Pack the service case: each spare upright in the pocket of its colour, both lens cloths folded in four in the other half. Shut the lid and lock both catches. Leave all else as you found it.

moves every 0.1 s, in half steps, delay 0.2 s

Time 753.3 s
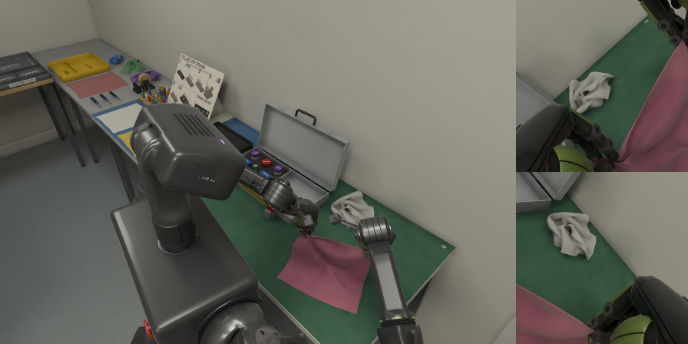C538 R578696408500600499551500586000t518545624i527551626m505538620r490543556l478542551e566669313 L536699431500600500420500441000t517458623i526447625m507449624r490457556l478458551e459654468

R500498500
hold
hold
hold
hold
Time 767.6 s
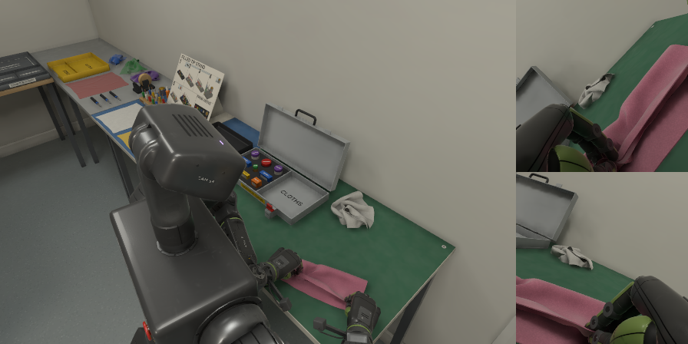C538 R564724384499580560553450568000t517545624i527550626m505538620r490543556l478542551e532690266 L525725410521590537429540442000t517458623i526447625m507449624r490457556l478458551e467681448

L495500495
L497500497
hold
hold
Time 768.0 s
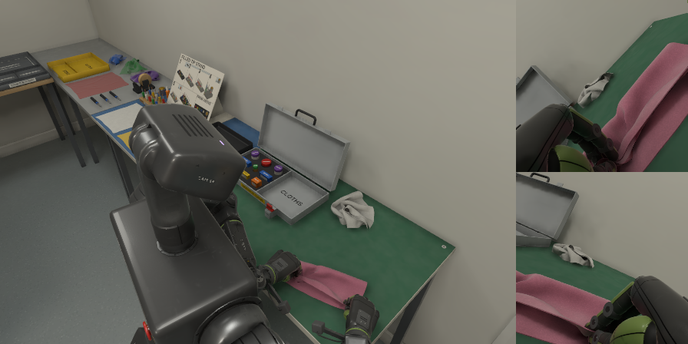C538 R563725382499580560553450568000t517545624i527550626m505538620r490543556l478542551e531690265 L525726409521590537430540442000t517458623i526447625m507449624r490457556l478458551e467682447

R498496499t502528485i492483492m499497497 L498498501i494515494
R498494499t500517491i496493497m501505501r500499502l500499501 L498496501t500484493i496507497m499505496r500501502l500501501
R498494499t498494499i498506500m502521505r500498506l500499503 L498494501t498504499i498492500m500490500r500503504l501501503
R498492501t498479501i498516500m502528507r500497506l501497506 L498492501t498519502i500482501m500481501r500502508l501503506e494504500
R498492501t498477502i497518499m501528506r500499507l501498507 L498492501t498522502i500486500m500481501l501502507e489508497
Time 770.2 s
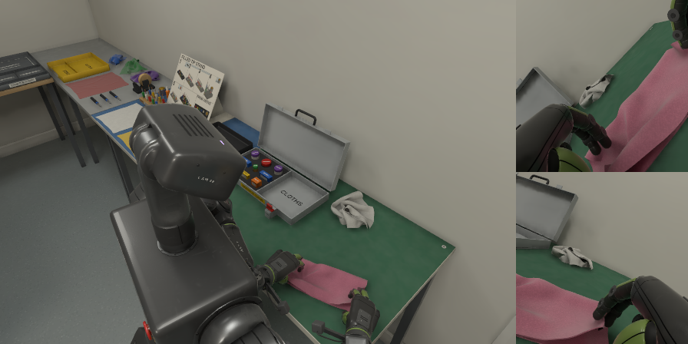C538 R563723381499580560553450568036t515521624i523572625m506572625r490541566l479539559e531689263 L523723407521591537429540442036t515479624i524428626m506428625r490460566l479461560e463687444

R501474487e498492486 L495468497491514511500e477500508
R508468492 L499466504489516513500e484490519
R512464492 L502464506489516513500e496484524
R515466494 L507468502491516511500e503480524
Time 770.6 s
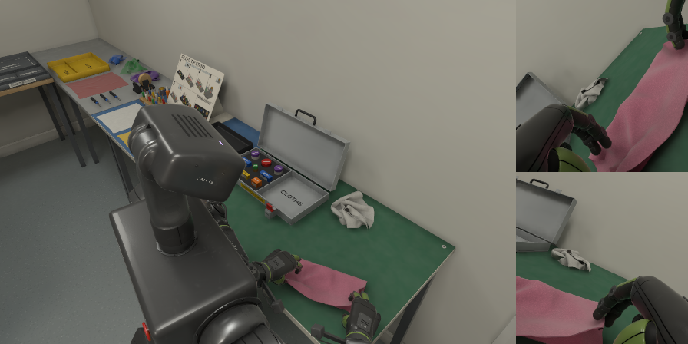C538 R562719377499580560553450568036t515521624i523572625m506572625r490541566l479539559e529688259 L521718403518593531423533445036t515479624i524428626m506428625r490460566l479461560e458689442

R517468495498500501500 L510476499492518508500e504478524
R522472496494502502500 L516484500494520508500
R528476496490502501500 L521490500495522505500
R532482497489500499500 L523490500497522505500
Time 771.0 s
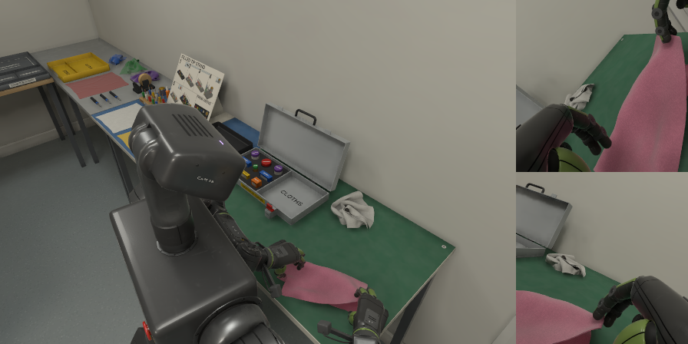C538 R565712376499581559553450569036t515521624i523572625m506572625r490541566l479539559e533684257 L522712403513596523415523453036t515479624i524428626m506428625r490460566l479461560e458685447

R533484499487500497500 L523492500497522505500
R535484499487502497500e540476510 L525490499497522505500
R532484497487502499500 L525490499497522505500
R534484497487502499500 L522490498495522504500
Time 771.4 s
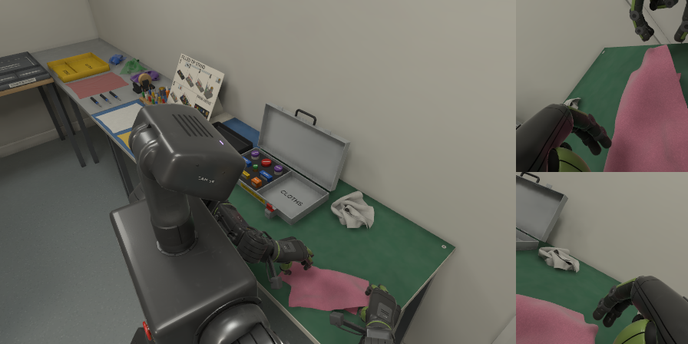C538 R572709375500585552553456572036t515521624i523572625m506572625r490541566l479539559e541680259 L528710403512598518407518467036t515479624i524428626m506428625r490460566l479461560e459681452

R535484499487500499500 L522492498495522504500
R535484499487500497500 L523492500497522505500
R532484497487502497500 L525490499497522505500
R532486497487502499500 L522492498497524505500
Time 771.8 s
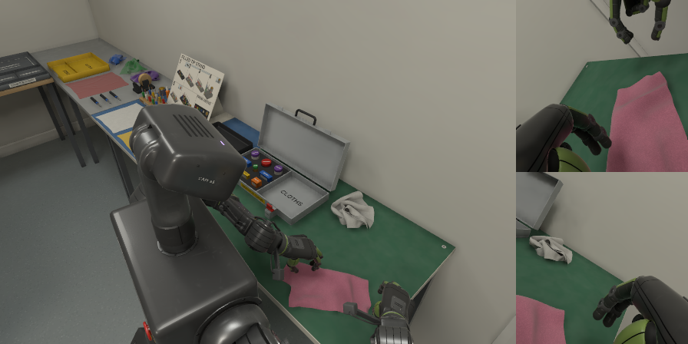C538 R580706375500590544554463576036t515521624i523572625m506572625r490541566l479539559e548675261 L533709402511598513402513483036t515479624i524428626m506428625r490460566l479461560e460676455

R533484499487500499500 L522492498497524503500e509472516
R533484499487500499500 L524490497497522503500
R533484499489502499500 L525490499497522505500
R535484499489502499500 L525490499495522505500
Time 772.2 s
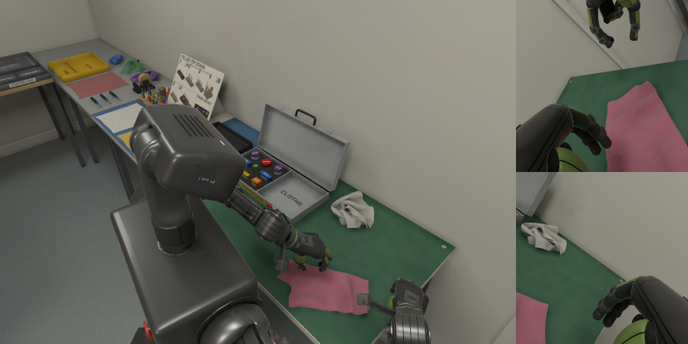C538 R588703374502594535554470578036t515521624i523572625m506572625r490541566l479539559e554671264 L539707402510599510400510500036t515479624i524428626m506428625r490460566l479461560e462671458

R533484499487500497500 L522492498495522505500
R533484499487500497500 L522492498497522503500
R533484499487502499500 L522490498497522503500
R533484499487502499500 L523490500497522505500
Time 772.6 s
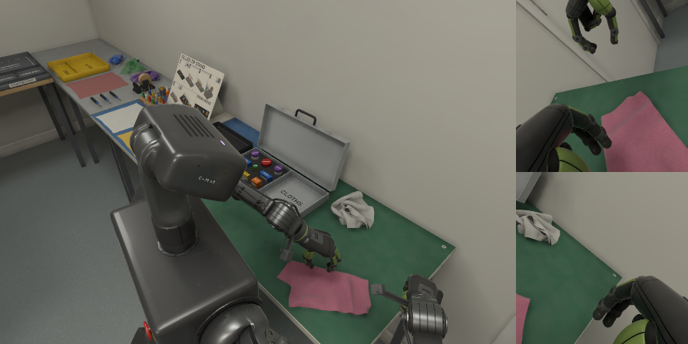C538 R596701374503596527554476581036t515521624i523572625m506572625r490541566l479539559e559668268 L544706401507600506401506516036t515479624i524428626m506428625r490460566l479461560e466666460

R535484499487502497500 L525492499497522505500
R534484497487502497500 L524492497497522505500
R532484497487500499500 L522492498497522505500
R529486498489500499500 L518492499497520505500
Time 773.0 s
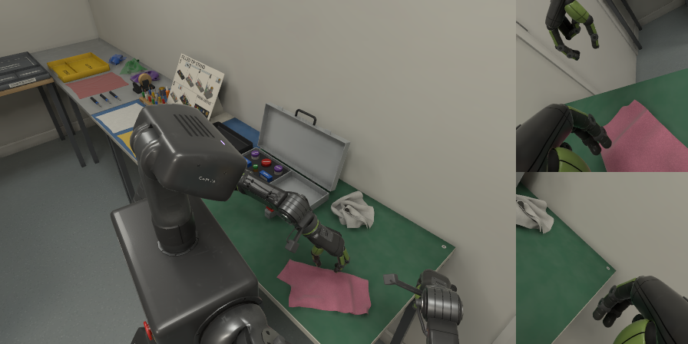C538 R603698373504598517555484582036t515521624i523572625m506572625r490541566l479539559e563665273 L550704401504600503405503532036t515479624i524428626m506428625r490460566l479461560e469662461

R525488499491502498500 L516494498497516503500
R516490500493502498500 L512494499498512501500
R510492499496500499500 L508494500498508501500
R504494499
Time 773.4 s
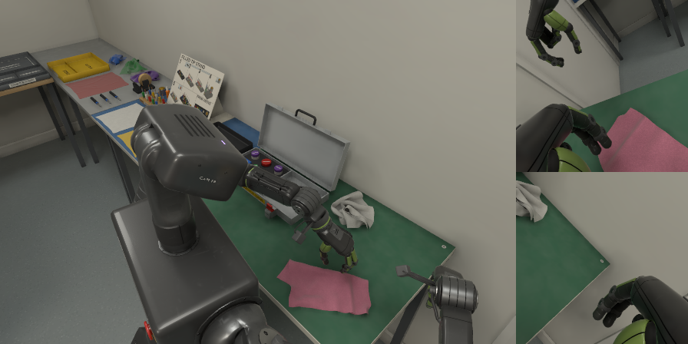C538 R610696372504599509555490583036t515521624i523572625m506572625r490541566l479539559e566662278 L554703400501600501411500546036t515479624i524428626m506428625r490460566l479461560e474659461

R500496500 L500496500500502500500
L498498499
hold
hold
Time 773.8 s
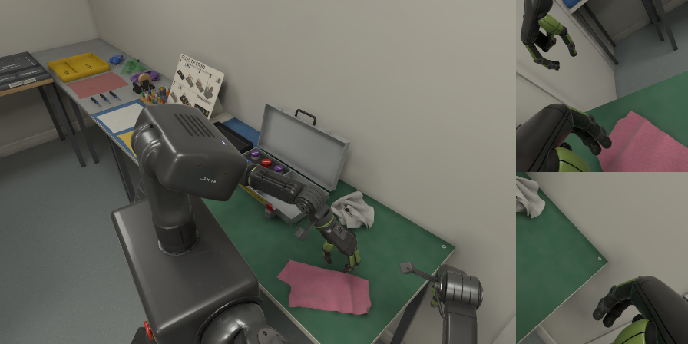C538 R612695372504600507555492583036t515521624i523572625m506572625r490541566l479539559e567662279 L556703400500600500413500549036t515479624i524428626m506428625r490460566l479461560e475658461

hold
R496498501 L496498501
L494500502
hold
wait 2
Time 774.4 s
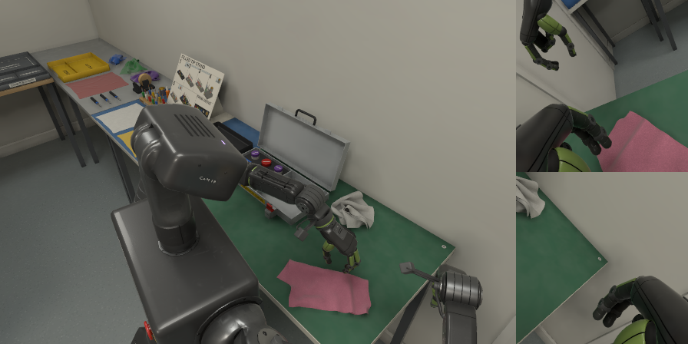C538 R612695372504600507555491583036t515521624i523572625m506572625r490541566l479539559e567662279 L555703400500600500413500550036t515479624i524428626m506428625r490460566l479461560e475658461

R492500502 L496498499500494500500
R487502504498498501500 L491500496500486500500
R483506505 L488502495500480500500
R479506506498498501500 L486504494500474500500
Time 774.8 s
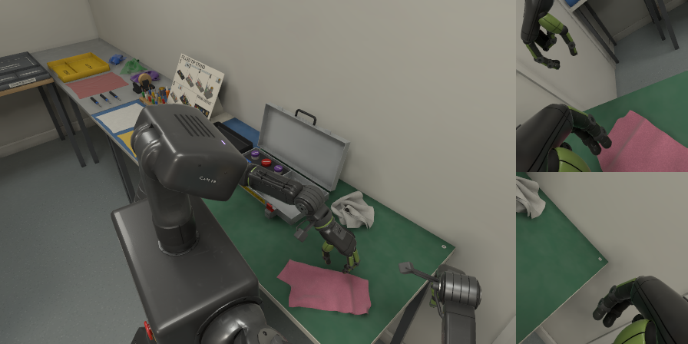C538 R611695373504600507555492583036t515521624i523572625m506572625r490541566l479539559e567662279 L555703400500600500412500547036t515479624i524428626m506428625r490460566l479461560e474659461

R474508505498496501500 L481504493500470500500e496512495
R474508505 L481504493500470500500e498512494
R475510507500498500500 L481506493500470500500
R475510507498496501500 L483506490500470500500
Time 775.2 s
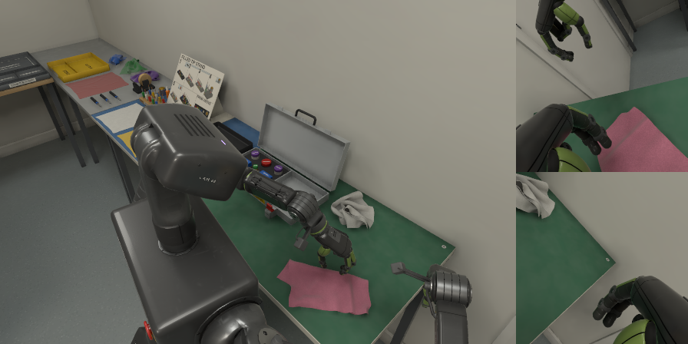C538 R607697374504600506553493584036t515521624i523572625m506572625r490541566l479539559e567663280 L552704399500600500404500528036t515479624i524428626m506428625r490460566l479461560e473661460

R475508507 L483502492500468500500
R475508507498496501500 L483504492500468500500
R474510505 L481504493502470499500
R474510505498496501500 L481504491502470499500
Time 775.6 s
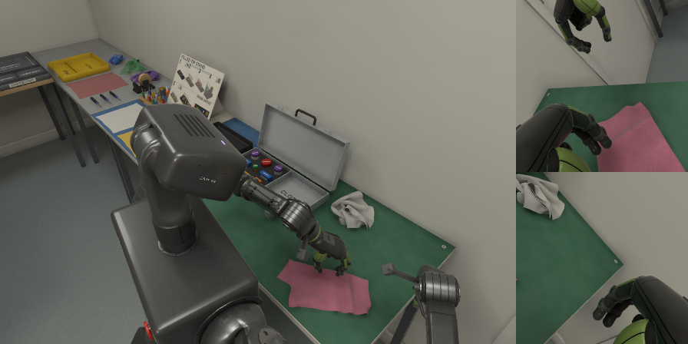C538 R602700375503600505551494586036t515521624i523572625m506572625r490541566l479539559e566664279 L549705397500600500400500505036t515479624i524428626m506428625r490460566l479461560e473665457

R474508505 L481506491500470500500
R475508507498496501500 L483506492500470500500
R473508507 L483504492500470500500
R475508507500498500500 L481504493500470500500
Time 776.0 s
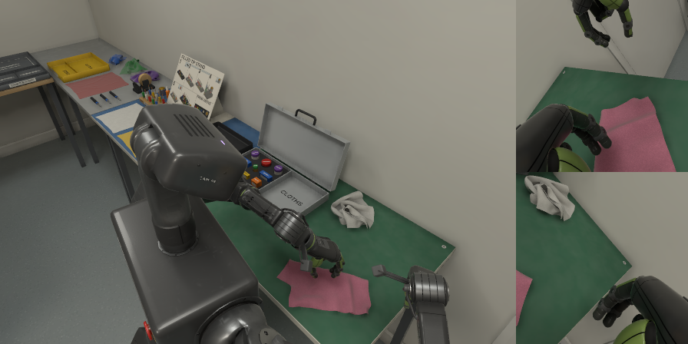C538 R597702376503600504549495587036t515521624i523572625m506572625r490541566l479539559e565665280 L545707395500600500402500483036t515479624i524428626m506428625r490460566l479461560e474670454

R475510507500496500500 L481506493500468500500e514516477
R475510507499496502500 L483506492502468499500
R475508507499496502500 L483504492502470499500
R474508505498496501500 L481504493501470502500
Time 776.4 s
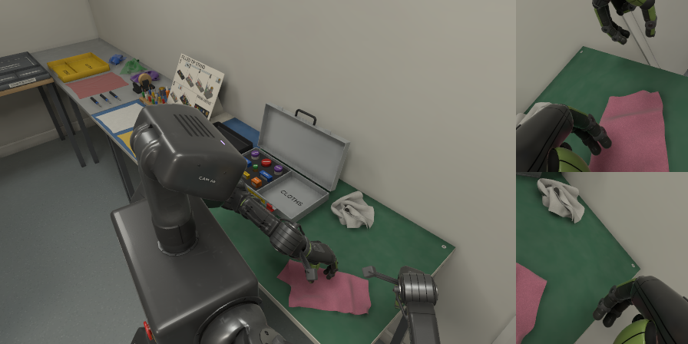C538 R592705378502600503547496588036t515521624i523572625m506572625r490541566l479539559e564667280 L542708394500600500408500460036t515479624i524428626m506428625r490460566l479461560e477675449

R474510505 L481506493501470502500
R475508507498498501500 L483506492500470500500
R475508507498498501500 L483504490500472500500e511512474
R479508506498496501500 L487502489500474500500e545458504
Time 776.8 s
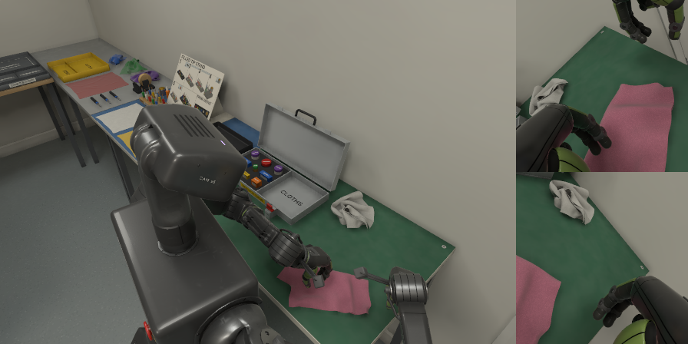C538 R587707379501600502545497589036t515521624i523572625m506572625r490541566l479539559e564668281 L539710392500600500419500441036t515479624i524428626m506428625r490460566l479461560e479679442

R479508506 L485502492500472500500e575408525
R477510506498496501500 L484504496500470500500e578398520
R474510505 L482504497500470500500e565414503
R472508506500498500500 L482504495499470502500e555430489
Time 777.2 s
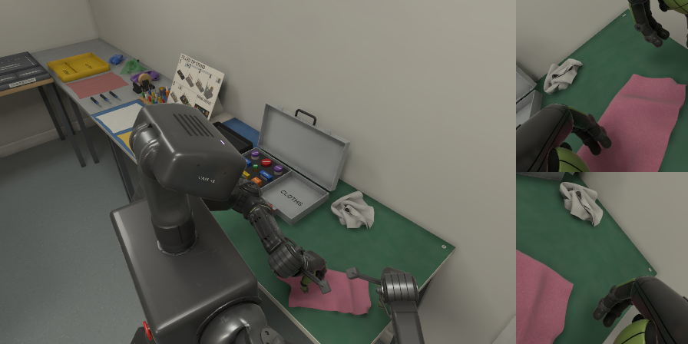C538 R582709380501600501543499590036t515521624i523572625m506572625r490541566l479539559e563670282 L536711390500600500434500425036t515479624i524428626m506428625r490460566l479461560e488672442

R475506507500498500500 L482502495499470502500e543446484
R479506506498496501500 L484502494500474500500e532464481
R485504504 L488500495500480500500e521476486
R487504504 L491500496500486500500e514486490
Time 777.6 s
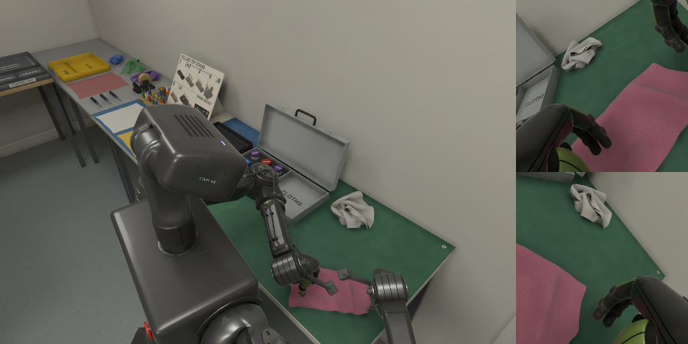C538 R578711381501600500541499591036t515521624i523572625m506572625r490541566l479539559e562672283 L532712389500600500452500412036t515479624i524428626m506428625r490460566l479461560e500657441

L494500500500492500500e509490493
hold
hold
R496498501t500502500 L498500499t500498500i500502500m500501500
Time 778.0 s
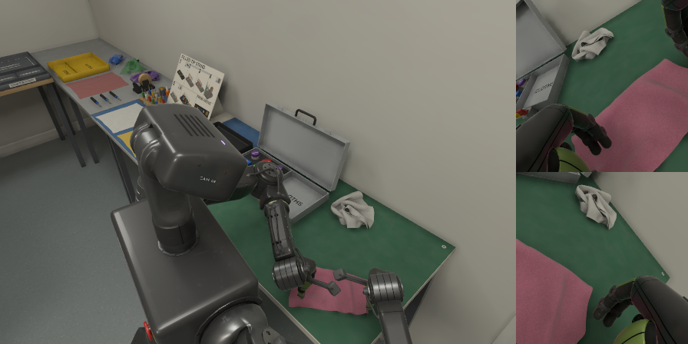C538 R576713382500600500540500591036t515521624i523572625m506572625r490541566l479539559e562672283 L531713389500600500460500408036t515479624i524428626m506428625r490460566l479461560e503653438

R496506501t500504500m500499500 L496506499t500496500
R496514501t500511498i500496499m500496499r500500498l500500499 L491514498498498501500t500490498i499505499m500504499r500500499l500499498
R494522502t500503499i500499500m500499500r500499500l500500501 L489524497t500497499i500503499m500501500r499500500l500499500
R494528502500498500500t501509498i500495499m500496499r500500499l500500499 L489530497500498500500t500502501i501500500m500501501r500500501l500500501
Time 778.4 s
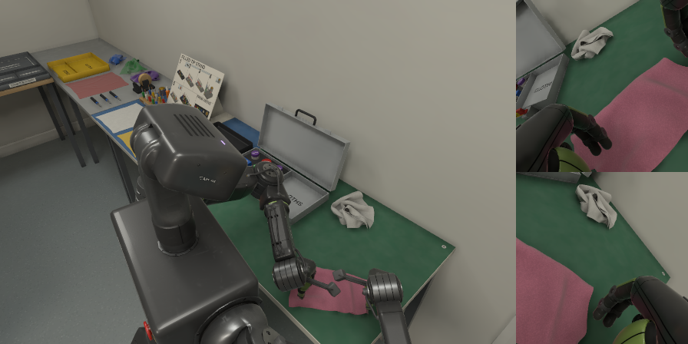C538 R575714382500600500541500591033t515524624i523572625m506572625r490541566l479539559e562672283 L531714388500600500460500408031t515476624i524430626m506429625r490460566l479461560e504653438

R494534502t500499501i500501501m500500501r500500501l500500501e488518501 L486534495500498500500t500504501i500498500m500500501r500500501
R494534502t500504500i500498500m500497500r500500499l500501499e487520504 L486536495500498500500
R492530502t499493502i500501501m500501501r500500501l500500501 L487532497500498500500t500501500
R494524502t499494501 L489526499500498500500
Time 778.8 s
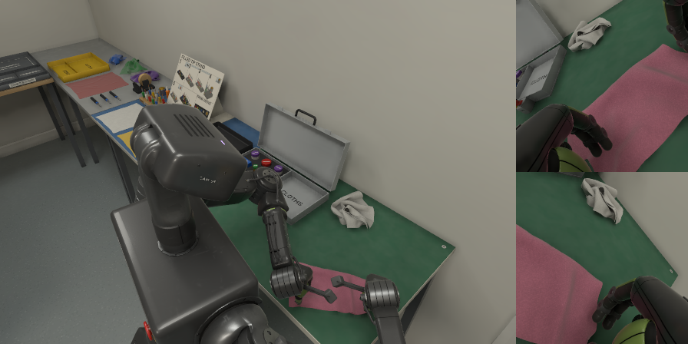C538 R575721382500600500540500592024t516531623i524569625m506569625r490540565l479539559e560675283 L529721387500600500461499408030t515475624i524431625m506430626r490460566l479461560e502658437

R496518501 L491520498
R496512501e502496501 L491514498500498500500
Re506492500
R500500500500500500500
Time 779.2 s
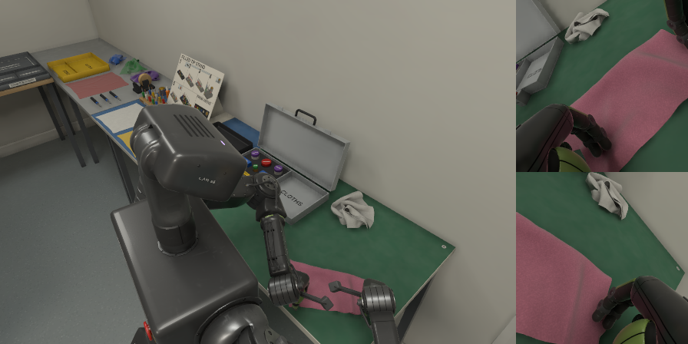C538 R574726382500600500540500592030t515525625i524570626m506569625r490540566l478539560e558677284 L527726387499600500463499407030t515476624i523431625m506430626r490460566l479461560e501662436

hold
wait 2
R496498501 L498500501
R496500501 L498502501
R496504501 L498504501
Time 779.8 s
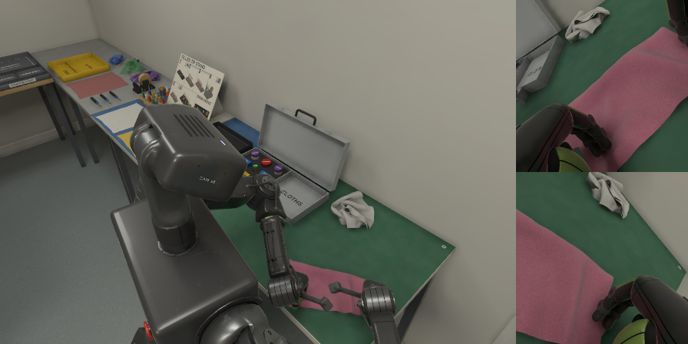C538 R574726382500600500540500592030t514525625i524570626m506569625r490540566l478539560e559676284 L526727387499600500463499407030t515476624i523431625m506430626r490460566l479461560e501662435

R498504501 L498504501
R498504499 L498504501
R498506499
hold
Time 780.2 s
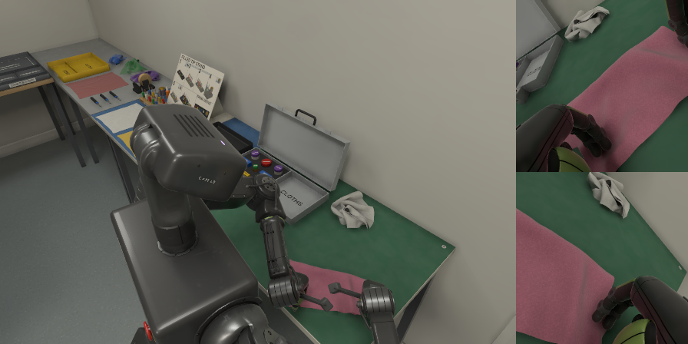C538 R574727382500600500540500592030t514525625i523569626m506569625r490540566l478539560e559677284 L527727387500600500463500407030t515476624i523431625m506431625r490460566l479461560e501663435

Li501500501
hold
hold
Ri501501500
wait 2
Rt500506500i500496500m500495500 Lt500495500i500505500m500505500
hold
Rt500506500i500496500m500495500 L498502499t500495500i500506500m500505500
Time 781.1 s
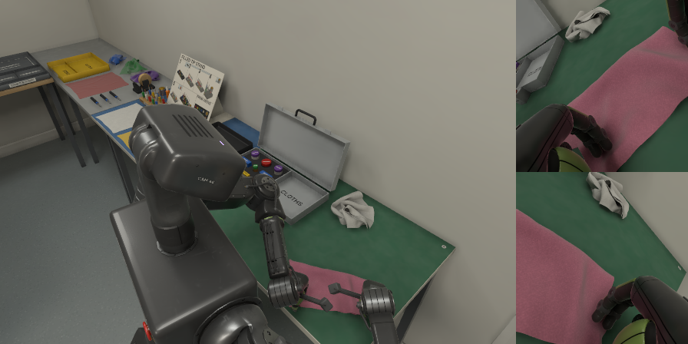C538 R574727382500600501540499592029t515525625i524569625m506569625r490540566l478539560e559677284 L527727387500600500463500407030t515476624i524432625m506431625r490460566l479461560e501663435

Rt500505500i500495500m500495500 Lt500495500i500507500m500505500
Rt500505500i500495500m500495500 Li500502499m500505500
Rt500505500i500494500m500494500 L496502495t500496500m500505500
Rt500506500i500499500m500494500 Lt500496500m500505500
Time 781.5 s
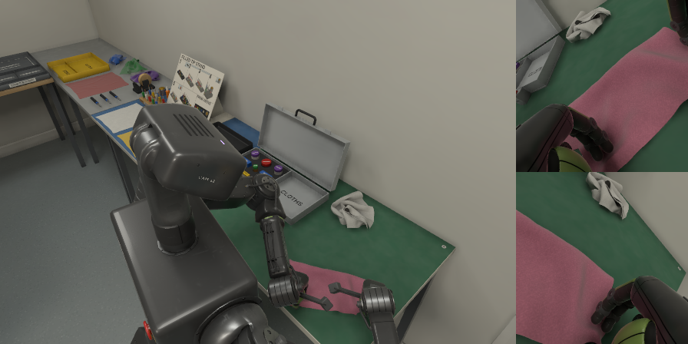C538 R574727383500600501540499592019t515532625i524566626m506565626r490540566l478539560e559677284 L527727387500600500463500407019t515470624i524435626m507437625r490460566l479461560e501662435

Rt500506499m500493499 Lt500496500m500506500
R495506495t500506499i500500499m500498499 Lt499495500i500499500m500501499
Rt500505500 Lt499495500
R495504495 Lt500495500
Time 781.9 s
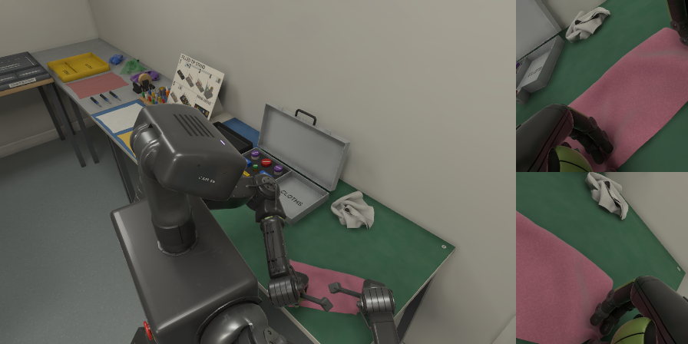C538 R574727383501600501540499592010t515538625i524564626m507561627r490540566l478539560e559677284 L527727387500600500463500407012t516465625i524436625m507440626r490460566l479461560e501662435

Rt500505500 Lt500494500
R497504497 Lt500493499
Rt500505499 L497502503t500493499
R497506497t501509496i499495499m499493497r500500499l501500499
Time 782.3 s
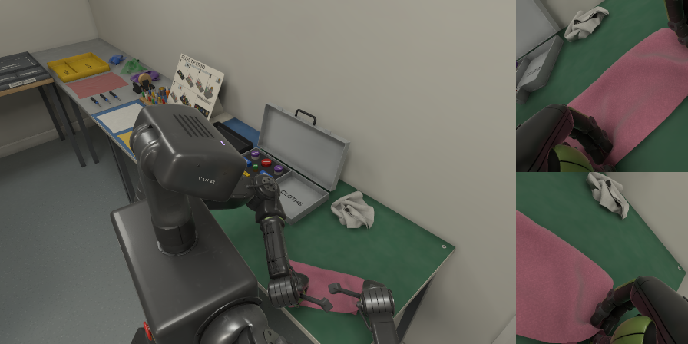C538 R574727382500600501540499592006t515543625i524564625m507562626r490540566l478539560e559677284 L527727386500600500463499407008t515460625i524434625m507440625r490460566l479461560e501663435

Rt503519490i498489497m499488495r500500497l501500497
R497504497t504526485i498485495m499484493 Lt501488495i499505499m499505498r500500499l500500499
R497504497t503523487i498486495r500500497l501500497 Lt503477489i499511497m499511495r500500497l501500497
Rt503521488r500500497l501500497 L499502502t504471484i498514495m499514493
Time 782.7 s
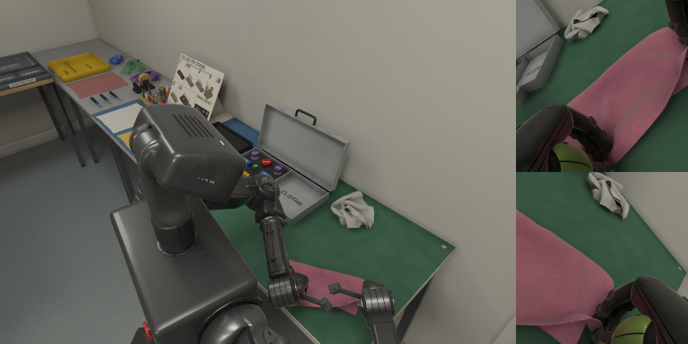C538 R574727383500600501540499592000t516550622i524563625m506559625r490540565l479539559e559677284 L526727386500600499463499407005t515458625i524434625m507440625r490460566l479461560e501663435

Rm499491495 L498502501t503474486r500500497l501499497
Rr500500497l500500498 Lt503475486r500500497l501500497
Rl500500498 Lr500500497l500500498
R498506499r499501497 Lr500500497l500500498
